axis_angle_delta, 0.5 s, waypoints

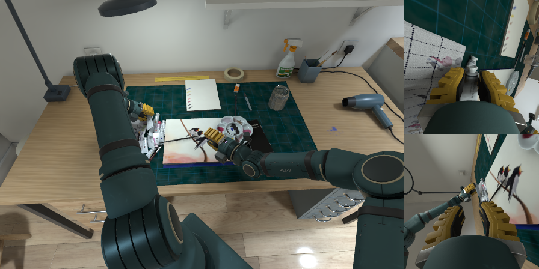R 433 338 139, 2 99 -17, 16 -17 -97, 29. L 389 677 55, 62 -22 -75, 57 -53 63, 22. Camera 65 50 762, 45 41 -79, 67 -74 0

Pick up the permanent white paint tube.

right position: 0.0 0.7 -0.1; gripper: 2.7
left position: 0.5 -1.2 2.0; rotation: 0.41 0.22 -0.88 3.7; gripper: 0.9
